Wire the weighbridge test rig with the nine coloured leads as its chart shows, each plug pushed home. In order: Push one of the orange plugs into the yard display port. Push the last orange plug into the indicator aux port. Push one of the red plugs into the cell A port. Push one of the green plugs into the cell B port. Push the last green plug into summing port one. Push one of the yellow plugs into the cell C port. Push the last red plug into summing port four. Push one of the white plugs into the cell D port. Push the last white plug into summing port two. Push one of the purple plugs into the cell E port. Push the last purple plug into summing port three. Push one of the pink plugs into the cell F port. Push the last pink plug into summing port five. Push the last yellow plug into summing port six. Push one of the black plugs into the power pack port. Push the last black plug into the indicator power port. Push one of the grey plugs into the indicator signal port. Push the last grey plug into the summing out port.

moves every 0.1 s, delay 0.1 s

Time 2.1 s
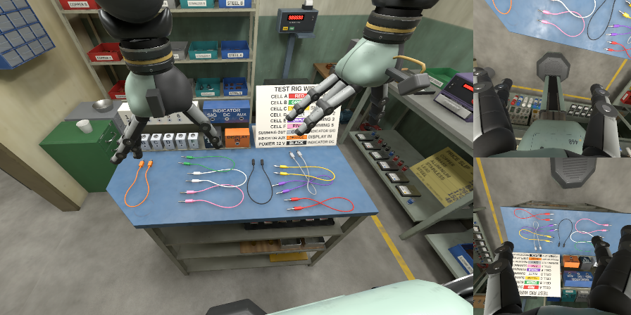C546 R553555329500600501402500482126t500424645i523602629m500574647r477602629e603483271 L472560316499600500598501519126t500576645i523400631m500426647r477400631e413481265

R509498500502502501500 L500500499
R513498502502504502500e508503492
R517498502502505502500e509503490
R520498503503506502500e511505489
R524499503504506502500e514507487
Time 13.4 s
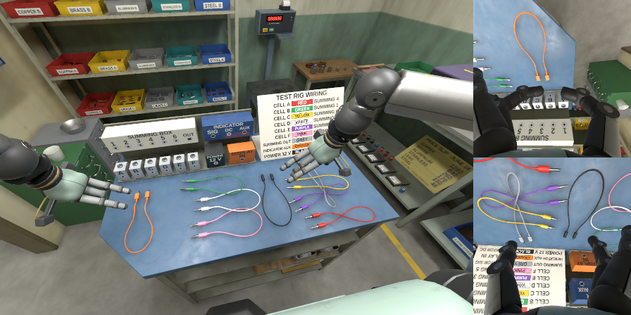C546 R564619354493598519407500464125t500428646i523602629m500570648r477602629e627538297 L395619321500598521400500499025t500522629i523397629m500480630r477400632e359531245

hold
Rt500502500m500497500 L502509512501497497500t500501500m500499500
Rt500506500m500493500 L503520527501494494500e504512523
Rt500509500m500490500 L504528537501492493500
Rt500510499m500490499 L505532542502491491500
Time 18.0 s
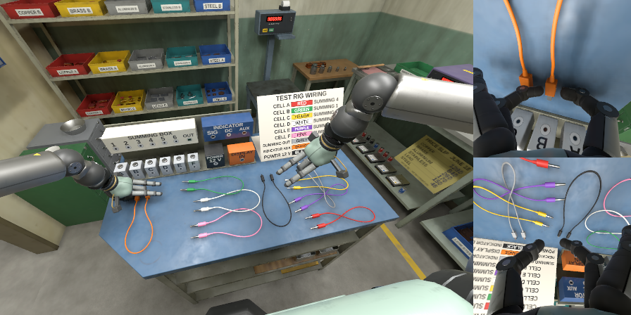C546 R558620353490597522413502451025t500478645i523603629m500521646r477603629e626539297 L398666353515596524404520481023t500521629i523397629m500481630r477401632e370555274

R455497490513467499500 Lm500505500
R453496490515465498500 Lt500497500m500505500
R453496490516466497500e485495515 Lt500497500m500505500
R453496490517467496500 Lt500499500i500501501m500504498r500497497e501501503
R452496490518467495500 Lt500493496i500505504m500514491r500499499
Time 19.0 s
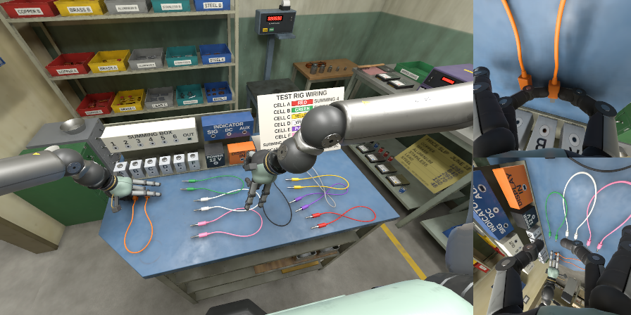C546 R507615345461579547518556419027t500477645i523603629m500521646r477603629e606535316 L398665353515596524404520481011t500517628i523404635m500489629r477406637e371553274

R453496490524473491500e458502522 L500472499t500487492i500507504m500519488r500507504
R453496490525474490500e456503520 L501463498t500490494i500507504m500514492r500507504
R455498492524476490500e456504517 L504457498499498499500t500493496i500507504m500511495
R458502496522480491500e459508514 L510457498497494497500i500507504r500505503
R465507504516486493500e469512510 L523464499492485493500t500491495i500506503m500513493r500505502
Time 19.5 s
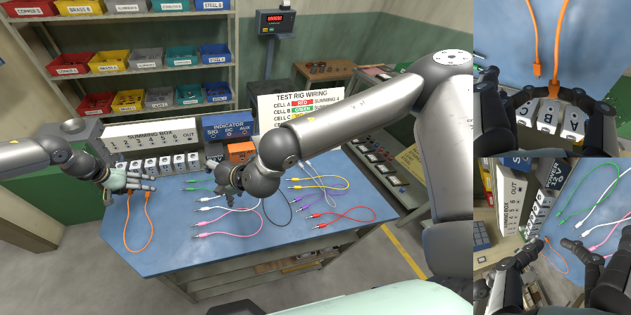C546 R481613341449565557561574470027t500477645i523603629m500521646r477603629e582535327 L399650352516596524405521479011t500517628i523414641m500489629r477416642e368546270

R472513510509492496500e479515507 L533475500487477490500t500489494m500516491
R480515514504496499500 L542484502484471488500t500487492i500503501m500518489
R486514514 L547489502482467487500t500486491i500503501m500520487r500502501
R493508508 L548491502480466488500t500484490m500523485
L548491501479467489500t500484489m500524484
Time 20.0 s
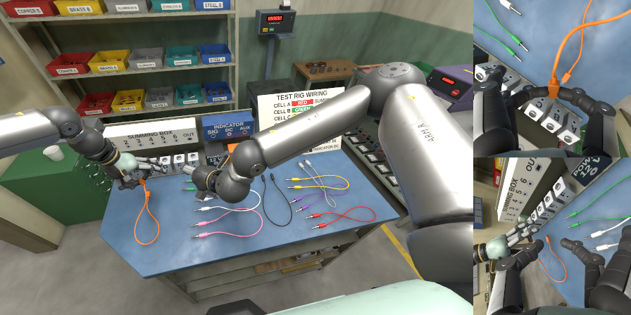C546 R466620346446559559569572492027t500477645i523603629m500521646r477603629e570541331 L417638352526596512429527435010t500517628i523421645m500488630r477421644e374543277

R501499498 L548491501477466490500e525507528
L548491501476466491500
L547491502476468493500
L544492501477471495500
L539493501479475496500
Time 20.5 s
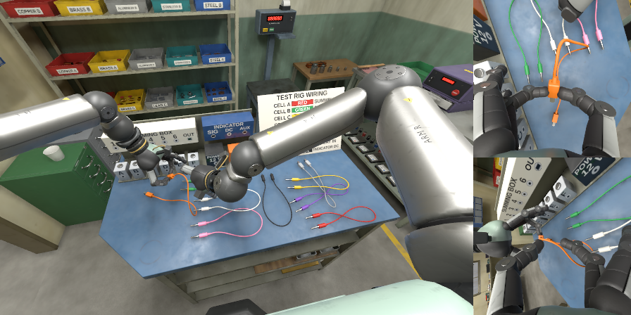C546 R465621347445559559569572492027t500477645i523603629m500521646r477603629e570542331 L443633353541591493486498401010t500516628i523422645m500489630r477422645e386548290

L531495500483480497500
L518496499490488498500
hold
Lt500485490m500522486r500501500
L500500499500500500500t500488492i500502501m500517490r500503501
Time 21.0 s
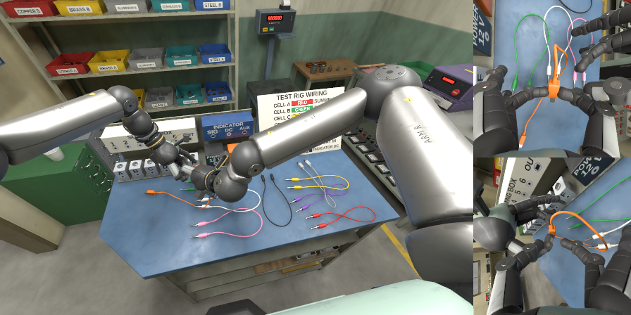C546 R465621347445559559569572492027t500477645i523603629m500521646r477603629e570542331 L456631354549586484516474405010t500516628i523422645m500489630r477422645e394552296

Lt500492495i500504502m500511495r500504501
Li500502501m500510495r500501500
L501499498i500499500r500499500
hold
hold
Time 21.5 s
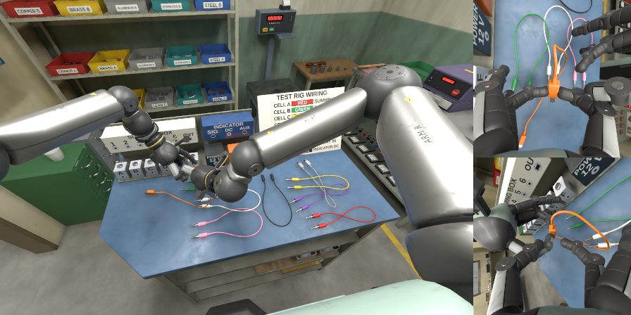C546 R465621347445559559569572492027t500477645i523603629m500521646r477603629e570542331 L456631354549586484516473405011t500516628i523425646m500488630r477425646e394552296

R496504505498502501500
R493509512496504501500
R492511514496504502500 Lr500499499
R492510514496503502500
R493509511
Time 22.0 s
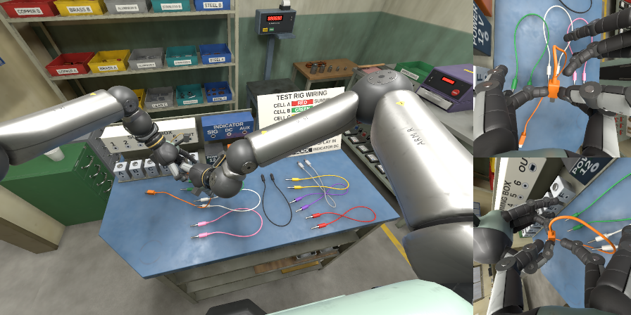C546 R463624351447561559567573486027t500477645i523603629m500521646r477603629e568545331 L456631354549586484516474405011t500516628i523423646m500488630r477424646e394552296

R494506507
R497503502
hold
hold
hold
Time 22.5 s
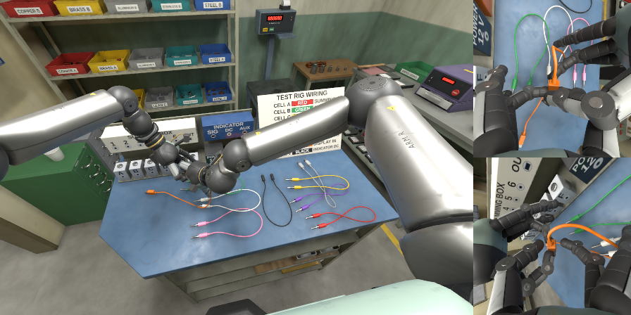C546 R460628355447562558566573483027t500477645i523603629m500521646r477603629e566547332 L456631354549586484516474405011t500516628i523423646m500488630r477423645e394552296

hold
hold
hold
R501499498
R501499497
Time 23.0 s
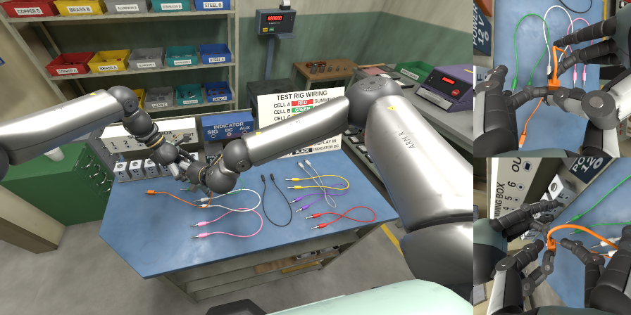C546 R460628355447562558566573483027t500477645i523603629m500521646r477603629e566547332 L456631354549586484516474405011t500516628i523423646m500488630r477423645e394552296

R501499497500501500500
hold
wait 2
Rt500503500m500497500
Rt500505500m500496500
hold
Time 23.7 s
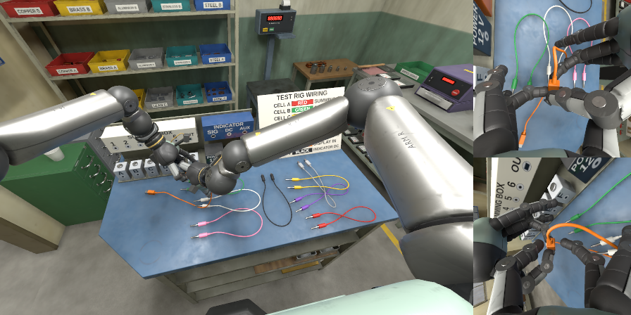C546 R460628354447562558566573483026t500477645i523603629m500521646r477603629e566547332 L456631354549586484516474405011t500516628i523423646m500488630r477423645e394552296

Rt500505500m500496500
Rt500505500m500496500
Rm500496500
Rt500499500m500496500
Rm500496500
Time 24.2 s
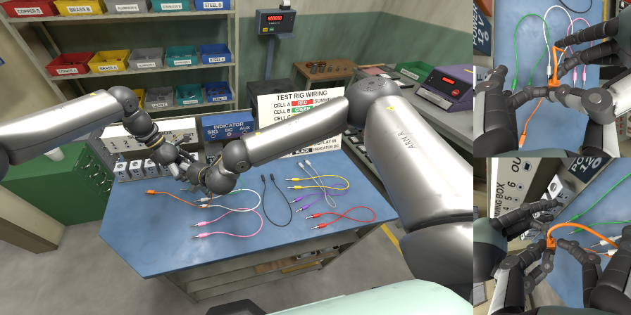C546 R460628354447562558566573483014t500483645i523603629m500515646r477603629e566547332 L456631354549586484516474405011t500516628i523423646m500488630r477423645e394552296

Rm500496500
Rm500496500
Rt500511496i500497503m500486494r500497503
Rt500521491i500495504m500472484r500495504
Rt500529485i500494505m500462473r500494505
Ri500494505m500463474r500494505
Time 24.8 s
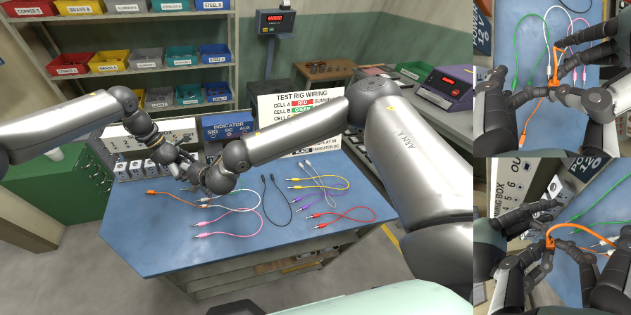C546 R460628354447562558566573483009t500484644i523601631m500510646r477601631e566547332 L456631354549586484516474405011t500516628i523423646m500488630r477423645e394552296

Ri500494505m500462474r500494505
Ri500493505r500493505
Ri500493505r500493505 L500499499
Ri500493504r500493504
Ri500493504r500493504
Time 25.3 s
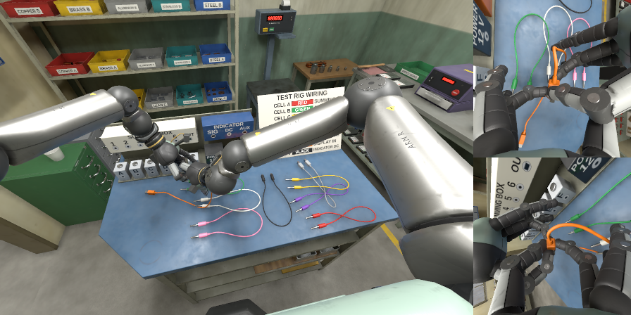C546 R460628355447562558566573483007t500485644i523591638m500510646r477591638e566547332 L456631354549586484516474405011t500517628i523423646m500488630r477423645e394552296

Ri500493504r500493504 Lt500496497m500505498
Ri500493504r500493504 Lt500500499m500501500
Ri500493503r500493503 Lt500501500m500499500
hold
Lt500501500m500499500
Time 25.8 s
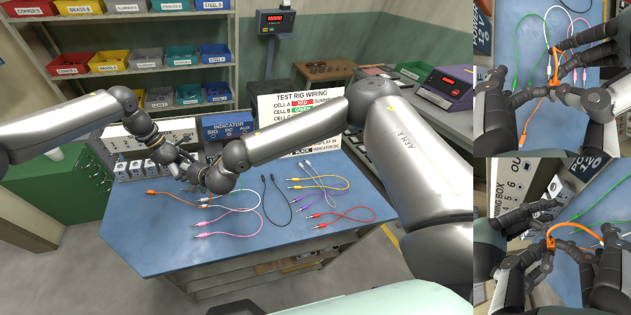C546 R460628354447562558566573483007t500485644i523581644m500510646r477581644e566547332 L456631354549586484516474405013t500518629i523423646m500488630r477423645e394552296

Li500498499m500498500r500498499
Lt500505500i500497499m500494500r500497499
Lt500506500i500486492m500493500r500486493
Lt500505500i500483490m500495500r500483491
Lt500501500i500483489r500484490
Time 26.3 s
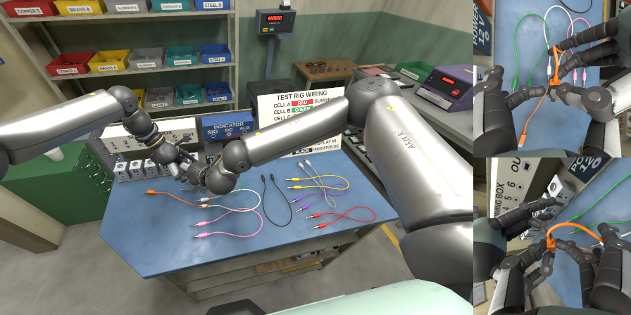C546 R460628354447562558566573483007t500485644i523578644m500510646r477578645e566547332 L456631354549586484516474405024t500523629i523415642m500481630r477414641e394552296

Lt500499500i500488491r500489492
Lt500498500i500492493
L496498498
L488497498i500496497r500496496
R503497497499501501500 L478496497e494490496
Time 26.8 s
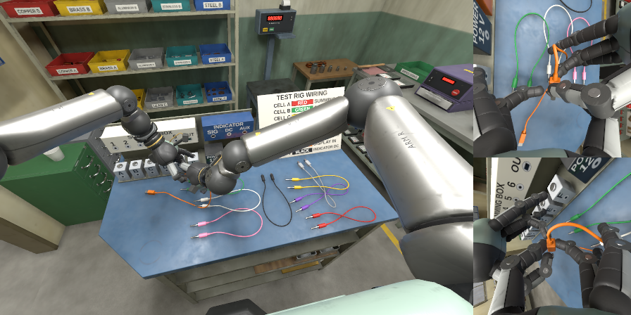C546 R460628354447562558566573483007t500485644i523578644m500510646r477578645e566547332 L455631354549586484516474405024t500522629i523399630m500480630r477400632e394552296

R509494494498503502500 L469494496501501501500r500497497e492482493
R515494495494508505500 L462492494503504501500e486484491
R520498500488514508500 L457491491506508501500e483488487
R523502507484521512500 L458491487511514503500e478485481
R525506510482525514500 L462492481517523505500r500496496
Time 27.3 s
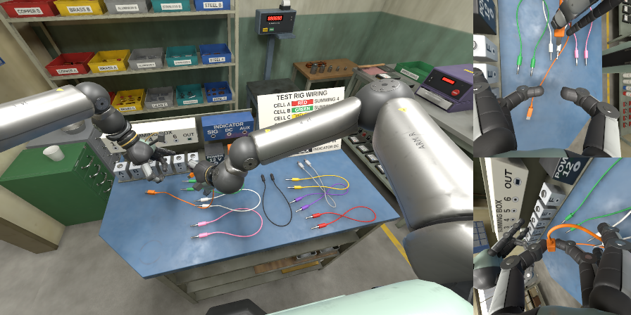C546 R468626354451564558554575463007t500485644i523578644m500510646r477578645e571548331 L435628351546588486508481402024t500522629i523397629m500480630r477400632e386545290

R526507512481528516500 L466492477521530507500
R526507512481530516500e515514497 L470493475523534509500
R527508513482531516500e513513496 L472493474522537510500
R527509513483532516500e512512497 L471493474520538511500
R526509513484532516500e511512497 L472493474518538513500
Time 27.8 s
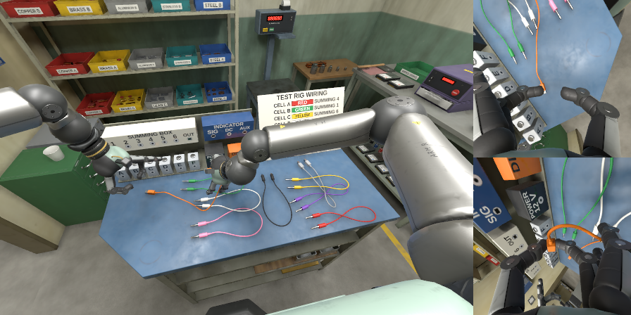C546 R482631361462571559499563423007t500485644i523578644m500510646r477578645e581556329 L417624339528596500449515415024t500522629i523397629m500480630r477400632e372537272

R526509513485532516500e511512496 L472494474517538514500
R527509514486533517500e511512495 L472494475515538515500
R526508513488533517500 L473494476512537516500
R526508513489533516500 L476494478510533516500
R527508513489534516500 L479494481508529514500
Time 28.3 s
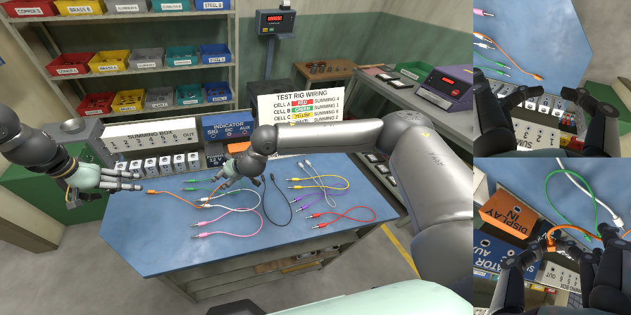C546 R496636369475577559436532431007t500485644i523578644m500510646r477578645e588562327 L401621326507599516404511474024t500522629i523397629m500480630r477400632e362533253

R526510513491533516500 L486497486505520510500
R523511513493530515500 L495498494502509505500
R519515514494525512500
R512520514496518508500e499510499
R505523513498510504500e496510500
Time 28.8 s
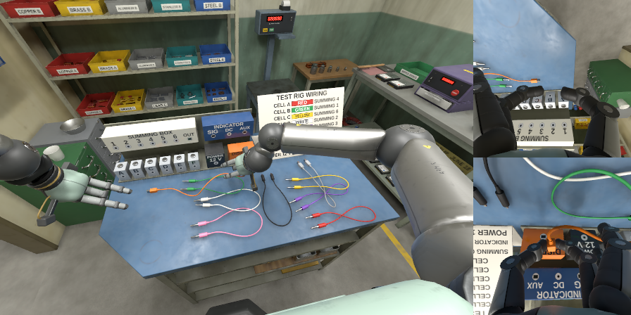C546 R509644376486580558404503473007t500485644i523578644m500510646r477578645e591569324 L395620322500598521400500499024t500522629i523397629m500480630r477400632e359535245

R501525512500504502500e496511499
R499524510500501501500
R499521508
R499515506
hold
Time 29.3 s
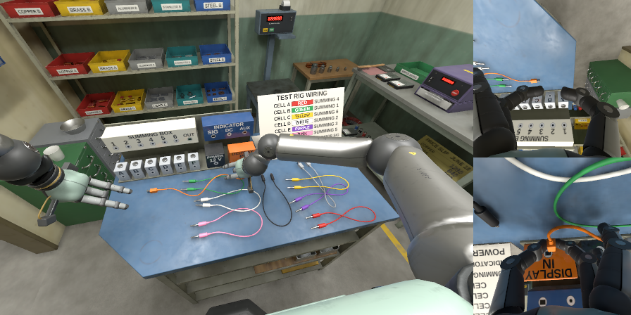C546 R509657383488581558402500480007t500485644i523578644m500510646r477578645e589575324 L395620322500598521400500499024t500522629i523397629m500480630r477400632e359535245

hold
R501499498
hold
hold
hold
R503497503
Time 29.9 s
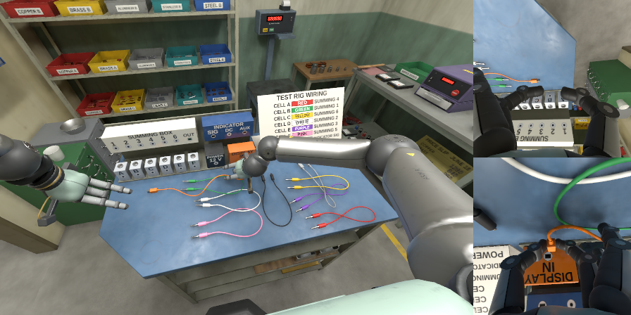C546 R509658383488580558402500479007t500485644i523578644m500510646r477578645e589576324 L395620322500598521400500499024t500522629i523397629m500480630r477400632e359535245

R505495506501499501500
R505493508
R505494507
R503496504
hold
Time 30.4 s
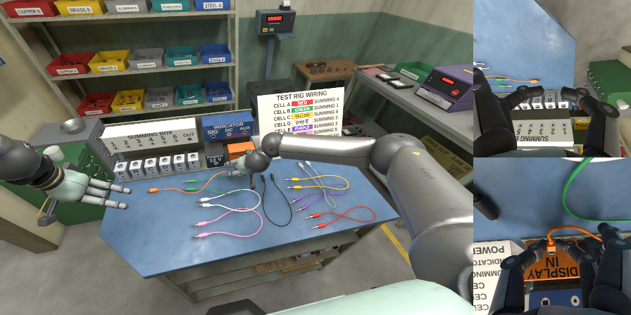C546 R511656386487580559402500478007t500485644i523578644m500510646r477578645e590574323 L395620322500598521400500499024t500522629i523397629m500480630r477400632e359535245

hold
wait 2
R500499503499499500500
R500498506499499499500
R499498508499499499500
R499499508
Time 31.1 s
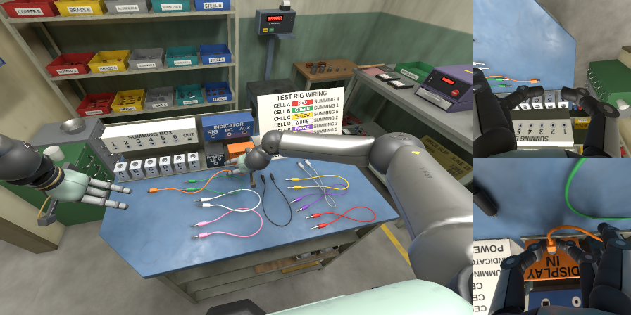C546 R511656388487581558403500478007t500485644i523578644m500510646r477578645e589574324 L395620322500598521400500499024t500522629i523397629m500480630r477400632e359535245

R499499509
R499498509500500500500
R499498510
R499498510
R499498509
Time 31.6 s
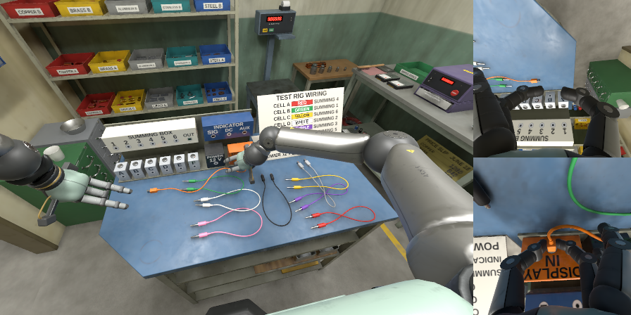C546 R510656392487582556403501476007t500486644i523578644m500510646r477578645e587574325 L395620322500598521400500499024t500522629i523397629m500480630r477400632e359535245

hold
R501498501
R501498497
R501498497
hold
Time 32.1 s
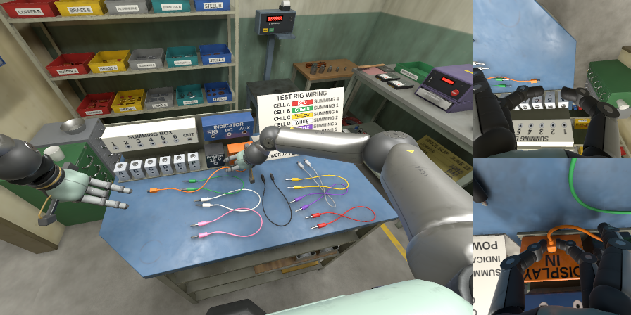C546 R510656392487581557403501476007t500486644i523578644m500510646r477579644e587574325 L395620322500598521400500499024t500522629i523397629m500480630r477400632e359535245

hold
Lt500500501
Lt500506507m500494506
Lt500520515m500477515
Lt500539517m500458517
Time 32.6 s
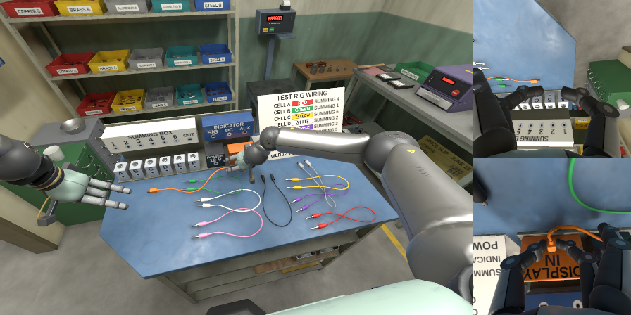C546 R510656392487581557403501477007t500486644i523578644m500510646r477579644e587574324 L395620322500598521400500499026t500523630i523397629m500479632r477400632e359535244

Lt500544510m500454509
Lt500536503
Lt500521498m500484498
Lt500510498
hold
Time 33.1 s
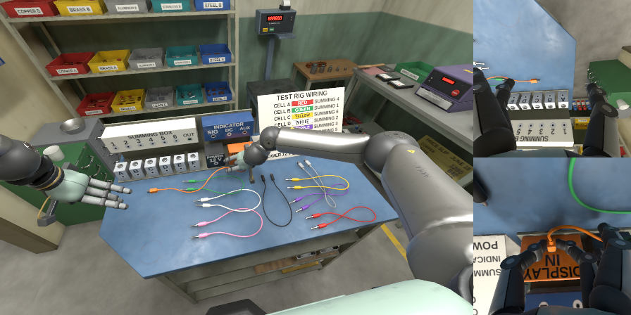C546 R510656392487581557403501477007t500486644i523578644m500510646r477578644e587574324 L395620322500598521400500499126t500572646i523397629m500428647r477400632e359535244

Rm500463474r500499501 Lt500500499m500502500r500497497
Rt500519491i500506498m500471483r500503499 Lt500495500m500506500
Rt500506498i500513493m500491495r500513493 Lt500492500m500509500
Rt500496501i500518489m500506500r500516490 Lt500490500m500510500
Rt500494501i500516489m500508501r500514491 Lt500490500m500510500
Rt500494501i500512491m500508501r500512492 Lt500492500m500510500
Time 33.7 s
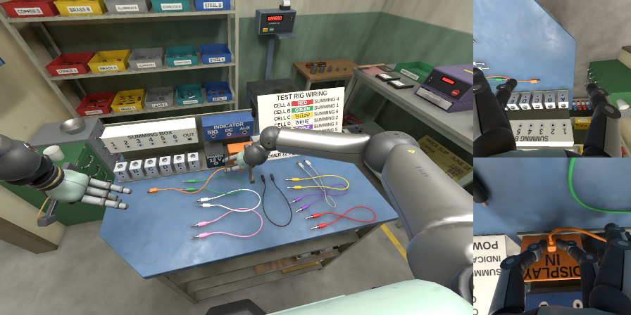C546 R510656392487581557403500477011t500485644i523589639m500512646r477588639e587574324 L395620322500598521400500499114t500567646i523397629m500435647r477401632e359535244

Ri500508494m500505501 Lt500493499m500511499
Rt500498500m500501500r500506495 Lt500494499m500511500
Rt500499500r500503497 Lt500494499m500511500
Rt500501500 Lt500493499m500511500
Lt500492500m500512500
